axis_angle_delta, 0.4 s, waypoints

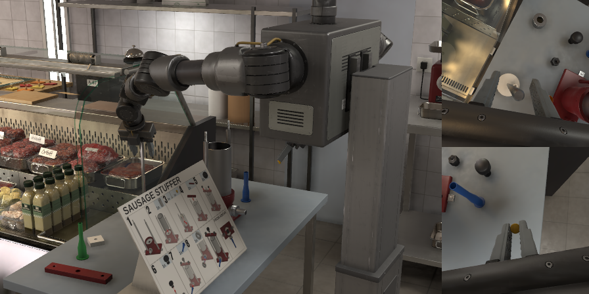R 404 -482 137, 50 22 -84, 40 -92 0, 14. L 701 -51 222, 17 -47 -87, -94 -34 0, 50. Base. Camera -587 1459 842, 52 -80 -29, -84 -54 0

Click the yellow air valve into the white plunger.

right position: 0.0 0.0 0.0; gripper: 0.0
left position: 0.0 0.0 0.0; gripper: 0.1
base: 0.0 0.0 0.0
